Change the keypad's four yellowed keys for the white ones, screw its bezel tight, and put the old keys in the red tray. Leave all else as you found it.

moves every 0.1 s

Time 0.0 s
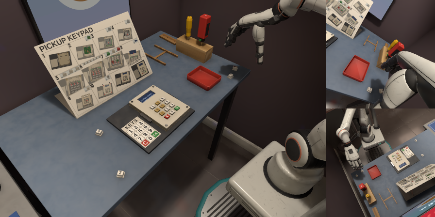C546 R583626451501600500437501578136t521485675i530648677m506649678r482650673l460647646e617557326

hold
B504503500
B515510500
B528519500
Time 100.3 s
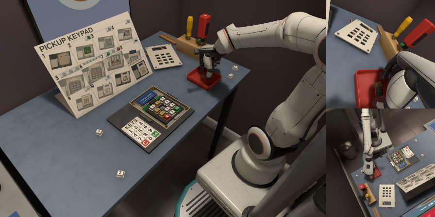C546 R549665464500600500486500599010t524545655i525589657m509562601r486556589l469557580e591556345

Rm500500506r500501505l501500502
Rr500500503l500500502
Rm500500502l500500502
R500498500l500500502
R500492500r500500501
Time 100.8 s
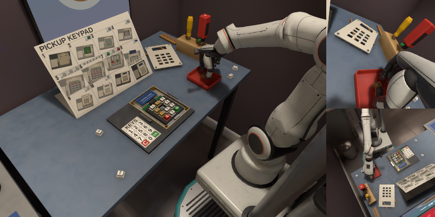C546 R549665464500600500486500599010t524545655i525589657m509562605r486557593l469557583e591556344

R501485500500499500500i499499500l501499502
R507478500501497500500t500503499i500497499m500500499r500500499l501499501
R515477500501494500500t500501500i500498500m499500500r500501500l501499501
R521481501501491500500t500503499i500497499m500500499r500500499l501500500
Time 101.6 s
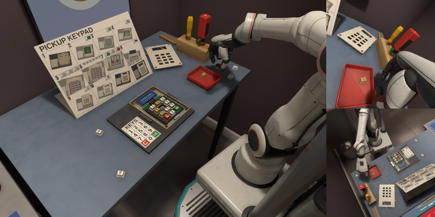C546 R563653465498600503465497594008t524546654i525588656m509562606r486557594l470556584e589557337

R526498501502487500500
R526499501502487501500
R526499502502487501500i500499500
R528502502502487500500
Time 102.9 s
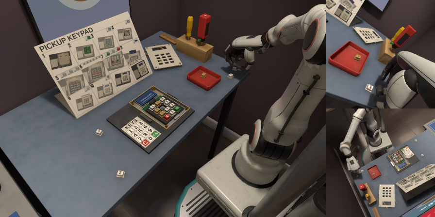C546 R584657467494600507435491575008t524546654i525587657m509562606r486557594l470556584e586555350

hold
R499500499
hold
R500500499
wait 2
R496510495
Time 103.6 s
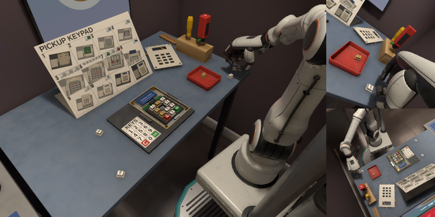C546 R584657467494600507435491575008t524546654i525587657m509562606r486557594l470556584e586555350

R493520492500499500500
R495521494
R499515498
R500510500
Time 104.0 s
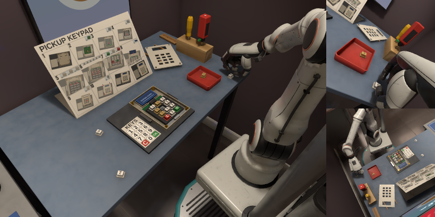C546 R583665465494600507434491575008t524546654i525587657m509562606r486557594l470556584e587555351

R499507500
R500506500
R500505500500500500500
R500503500
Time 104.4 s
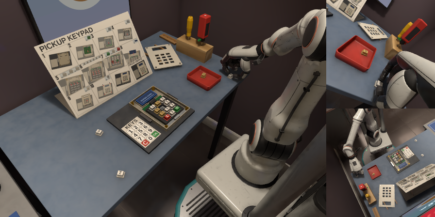C546 R582668465494600507434491575008t524546654i525587657m509562606r486557594l470556584e587555353

hold
hold
Rt500502500i500497500
Rt500505500i500495500
hold
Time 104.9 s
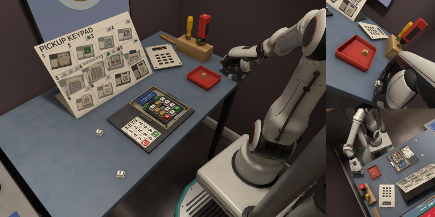C546 R582668465494600507434491575003t524549654i525584657m509562606r486557594l470556584e587555353

Ri501495500
Rt500502501i501495500
Rt500502501i501495500
Rt500499500i500499499
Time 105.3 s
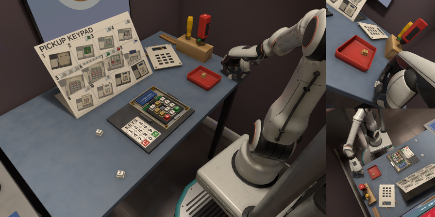C546 R582668465494600507434491575000t524551655i526581658m509562606r486557594l470556584e587555353

Rt500502498i500496497m500500497r500500498l500500499
R500500499m500499495r500500496l500500497
R500497499t501505498i501495498r500500496l500500496
R500494499t501506498m500500495r500500496
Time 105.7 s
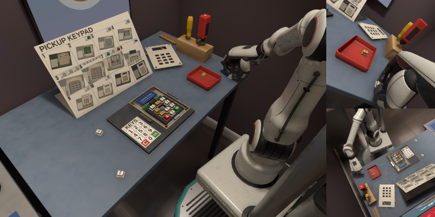C546 R582667464494600507434491575000t524550655i526580657m509561601r486557590l470556581e587555353

R500493500t501507498i501494498m500500495r500500496l501501496
R500492500t501507497i501493497r500500496
R500489500t501508496m500500496r500501496l501501497
R501486499t501509496i502492496m500500496r500501496l500501497
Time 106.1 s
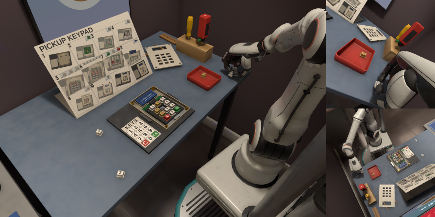C546 R582663464494600507434491575000t525550655i526580657m509562595r486557585l470557577e587555351

R500491499
R500497500t501510496i501491496m500501496r499501497l500501497
hold
Ri501491495m500501497r499501497l500501498
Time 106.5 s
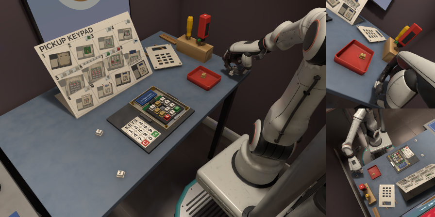C546 R582662464494600507434491575000t524550655i526580658m509563591r486558582l469558574e586555350

R499498500m500502498r500502498l500501498
R495493501500502500500
R490489502499506500500
R481488499499511500500r499502499
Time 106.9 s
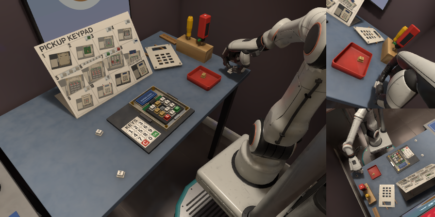C546 R580659465495600506439492579001t524550655i526580657m509564589r486560580l469559572e586556347

R474488496499516500500
R474490493499517500500
R478492493499515501500
R482495493499513501500
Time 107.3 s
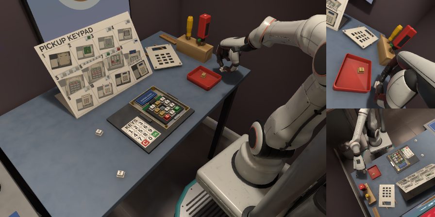C546 R569655462496600505459494591001t524550655i526580657m509564589r485561580l469559572e586557335

R484495493499513501500
R483495492499513501500
R484496493499513501500
R485497493499513501500
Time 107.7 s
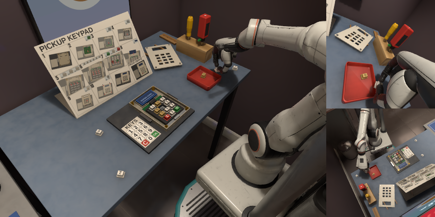C546 R563653459495600504479495598001t524550655i526580657m509564589r485561580l469559572e591559328

R486498493499513501500
R486497493499513501500
R486497493499513501500
R485497492498515501500
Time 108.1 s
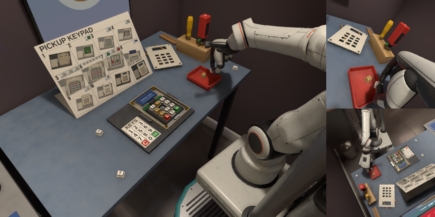C546 R557652455495600504499496600001t524550655i526580657m509564589r485561580l469559572e596560326

R484498491498517501500
R484498492499518501500
R483498490498520501500
R478498487498525502500
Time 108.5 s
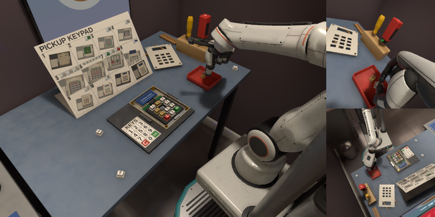C546 R549651451494600505528497596001t524550655i526580657m509564589r485561580l469559572e602560330

R475498485498529502500
R473498483498532502500
R473499482497533503500
R474500481497532503500
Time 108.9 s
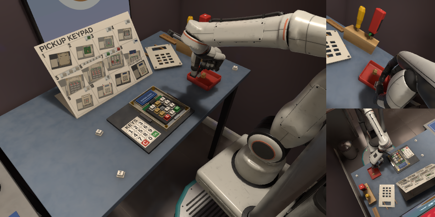C546 R538649444492599509570499572001t524550655i526580657m509564589r485561580l469559572e599557344

R474500481498532503500
R474500481498533503500
R474501480498533503500
R473501479498533503500
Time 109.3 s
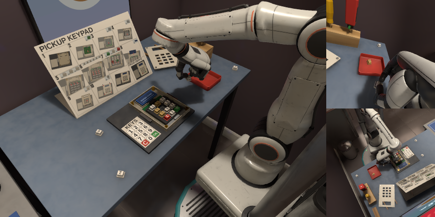C546 R526649436493599514595503530001t524550655i526580657m509564589r485561580l469559572e585555356

R473501478499533503500
R473502476499533503500
R473502476500532502500
R471502474500533502500
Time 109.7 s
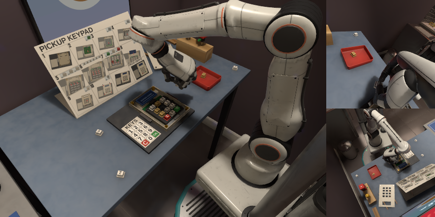C546 R515649426498598520598506481001t524550655i526580657m509564589r485561580l469559572e571557364

R470503472500533503500
R470505470500532502500
R472506468501530502500
R475509467501526502500
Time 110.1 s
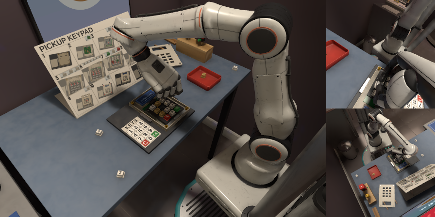C546 R503651413507597524579509439001t524550655i526580657m509564589r485561580l469559572e559561369

R481510470500521502500
R490512479499513502500
R498512488498506502500
R501507495498502502500
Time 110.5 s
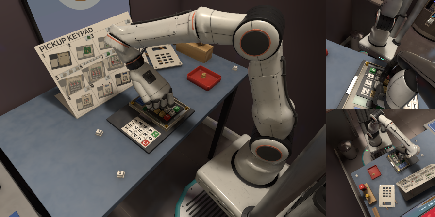C546 R499656405510597523568510427001t524550655i526580657m509564589r485561580l469559572e556563369

R501502499
hold
hold
R501499500499500501500
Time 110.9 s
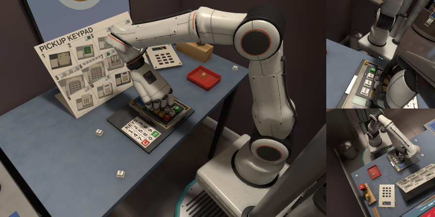C546 R499656405509597522568510427001t524550655i526580657m509564589r485561580l469559572e556562369

hold
R502502500502498500500
R504505500505495499500
R504506499505495499500t501510494i501492496
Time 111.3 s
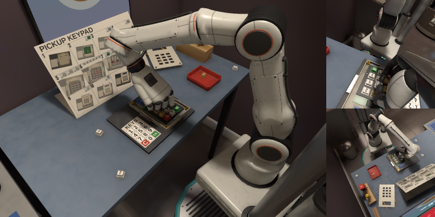C546 R500658405509596527571513431001t524550655i526580657m509564589r485561580l469559572e557562369

R503505499
R502504498
R501503498
R501501498500500500500
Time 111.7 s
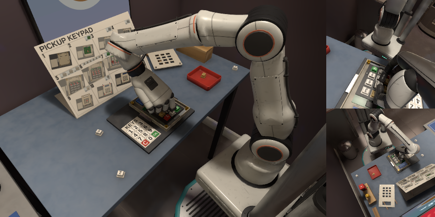C546 R500660405509596528571513431001t524551654i526581658m509564589r485561580l469559572e557562368

R501501498
R501501499497500500500
R501501501492500501500
R501500504488500501500
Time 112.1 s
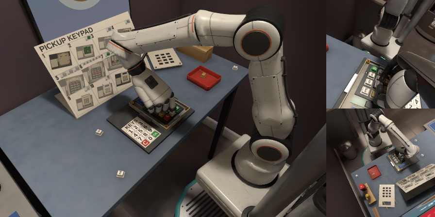C546 R500660404508598520572508431001t524551654i526581658m509564589r485561580l469559572e556562369

R501500504486500501500
R501501504488500500500
R501501503490500500500
R501501502494500500500
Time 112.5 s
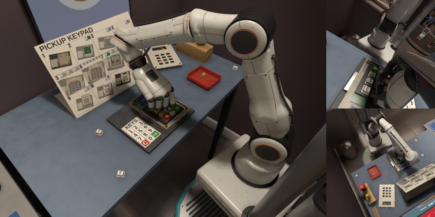C546 R500661405508600503571496430000t524551654i525581658m509564589r485561580l469559572e553565374

R501501501498500500500
hold
Rt501507497
Rt501503499i501496498
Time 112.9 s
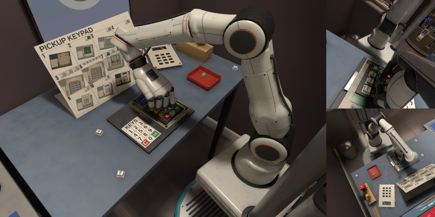C546 R500661405508600502572496430000t524551654i525582658m509564589r485561580l469559572e552565375

Rt500499500i500501500
hold
Rt500498500i500502500
R501497500t500499500
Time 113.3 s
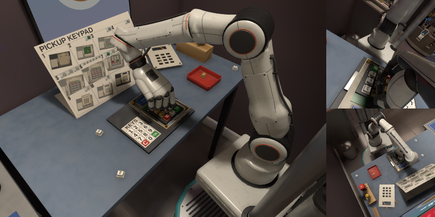C546 R500661405508600503572496430002t524550654i526583658m509564589r485561580l469559572e552565375

R501494500t500501500
R500490499t500495500i499507499m500499505r500498503l501498503
R498488497t500494501i499506499m500498510r501496505l500498505
R496486496m500497511r500498509l501496506
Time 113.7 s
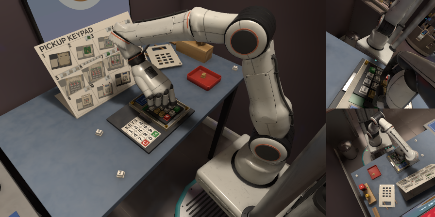C546 R499657404508600503572496430009t524546654i525589657m509562596r486558584l469557576e553565374

R496486496m500499509r500499505l501498507
R496485496i500500499m499500506r500500503l501500505
R496486496r500500503l500501504
R498490497m500500503l501500503
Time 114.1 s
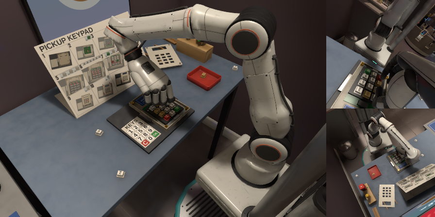C546 R496651402508600503572496430010t524544655i525590657m509562604r486558590l469556582e553565373

Ri500499500m500500502r500500503
Rr500500503l501500502
Rr500500503l500500501
hold
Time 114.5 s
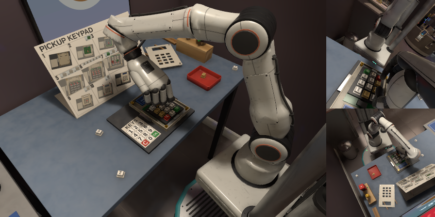C546 R496651402508600503572496430010t524544655i525590657m509561605r486558593l470556585e553565373

hold
hold
R503499500
hold
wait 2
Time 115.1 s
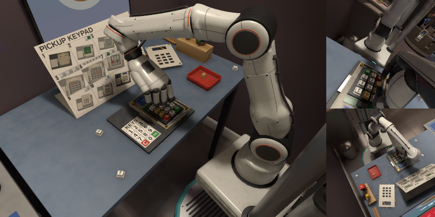C546 R497651402508600503572496430010t524544655i525590657m509561605r486558594l469556585e553564373

R502495499500497500500
R503493497500492501500t501504498i501496498m500500499r500500499l501500499
R504495494499486502500t500502500i500497500m500501500r500499500l501500500
R505500492499480501500t501504499i501496499m500501499r500500499l500500499
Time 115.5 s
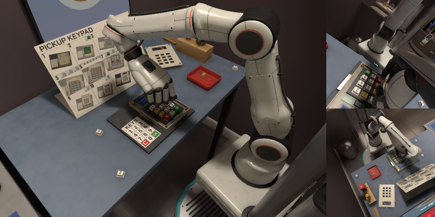C546 R498649401506600503579497439007t525546654i525587656m509561604r486557593l470556584e554563371

R506503492499474502500t501508498i501492497m500500496r500500496l500501497
R506504492499470502500t500499500i500499500m500500501r500500501l500500501
R506505492498468502500t499497501i499503501
R506506492498469502500t499495502r500500503l500500502
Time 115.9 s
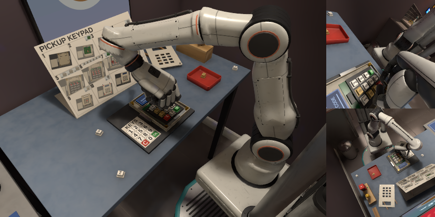C546 R499651398502600502598499478004t525548654i525585656m509561604r486557593l470556584e559561365

R505506494498472501500
R504507495499477501500
R503510497499485500500l501500500
R502510498499492500500
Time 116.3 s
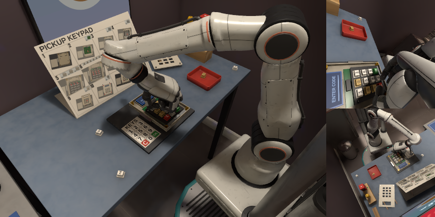C546 R501655395500600500599500513007t524546655i525587656m509562605r486557594l469556585e563559361

R501507499
hold
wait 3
R501499501
hold
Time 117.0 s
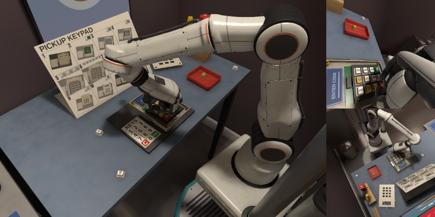C546 R501656395500600500599500516007t524546655i525587656m509562605r486557594l470556585e563559361

R501499501
hold
hold
R500506501
R500511501
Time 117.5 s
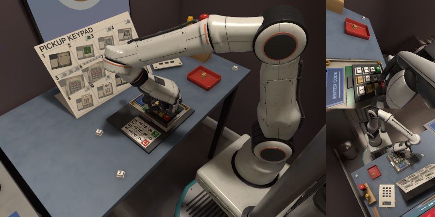C546 R500658395500600500599500515007t524546655i525587656m509562605r486557594l470556585e563559361

R500510501
R501507500
R501506500
R501505500
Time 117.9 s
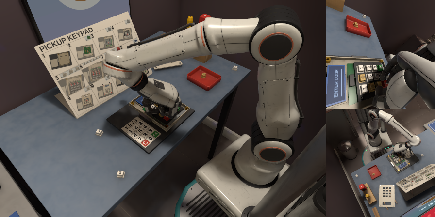C546 R500662396500600500599500515007t524546654i525587656m509562605r486557594l470556585e561560361

hold
hold
Rt500503500i500498501
Rt500505500i500496501
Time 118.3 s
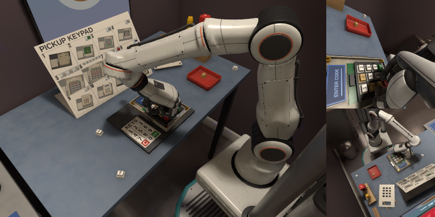C546 R500662395500600500599500516005t524547655i525586656m509562605r486557594l470556585e561560361

hold
Rt500500499i500499499
Rt501502498i501497498m500500498r500500498l500500498
Rt501504497i501496497m500499495r500500496l500500496
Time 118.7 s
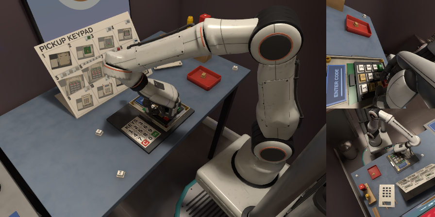C546 R500662395500600500599500516005t524547655i525585656m509562604r486557593l470556584e561560361

Rr500500496l501500496
R501497501i500496499m500500495r500500496l501501496
R501495501m500500495r500500496l501501496
R501493500r500500496
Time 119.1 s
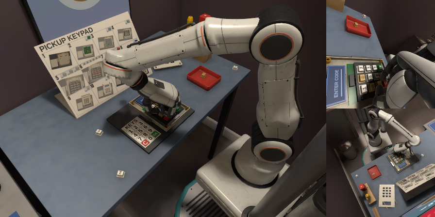C546 R500661396500600500599500515005t524547654i525586657m509561597r486557587l470557578e561560361

R501493500i501496498m500500496r500501496l500501497
R501492500m500500496r500501496l500501497
R502491500
R501493500m500501496r499501496l500501497
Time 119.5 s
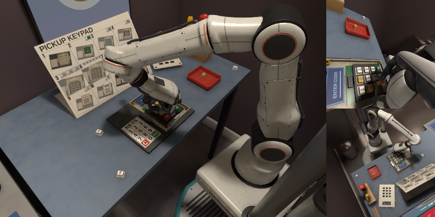C546 R500658395500600500599500516005t524547654i525586657m509561593r486558583l470558575e562559361

hold
hold
Rm500502498r500502499l500501499
R502498501
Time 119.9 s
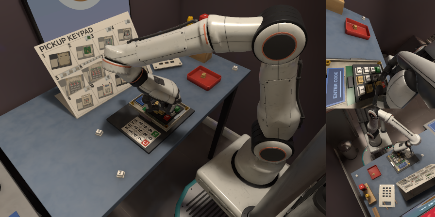C546 R500657395500600500599500516006t524547654i525586657m509563589r486559580l469559573e562559361

R504493503
R507487506r499502499
R515486516
R524489527
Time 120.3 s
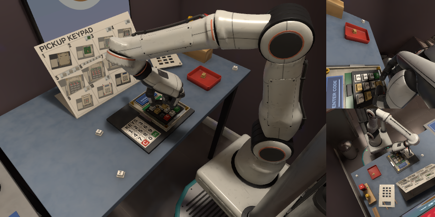C546 R504653401500600500599500516006t524547654i525586657m509564589r485561580l469560572e566558361

R533492537
R539494543501500500500
R542496546
R543498547
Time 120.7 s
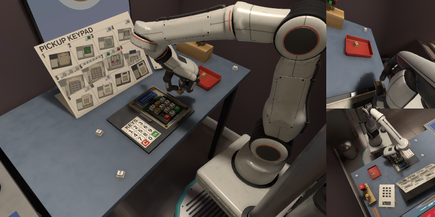C546 R521650419499600499599501516006t524547654i525586657m509564589r485561580l469560572e575556361

R543500547
R543501548
R543503547501501499500
R541504546
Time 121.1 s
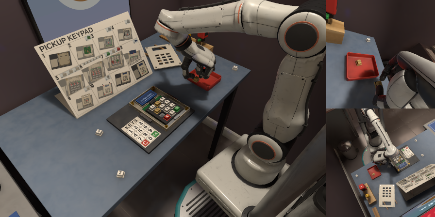C546 R539651440499600498599502515006t524547654i525586657m509564589r485561580l469560572e579556362

R538505542
R533507536
R524511526
R515513517
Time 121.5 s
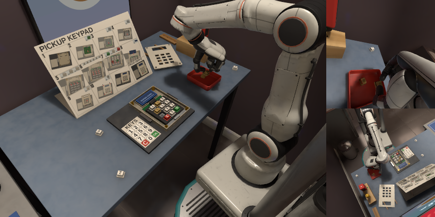C546 R551655454499600498599501515006t524547654i525586657m509564589r485561580l469560572e578557367

R507509508
R502504502502500499500
hold
hold
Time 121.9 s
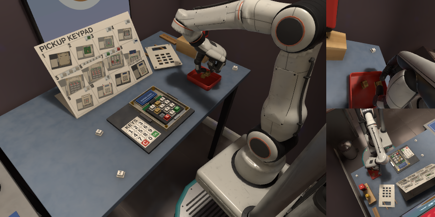C546 R552657456500600500599500515006t524547654i525586657m509564589r485561580l469560572e578557368

hold
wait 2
R500499499
hold
hold
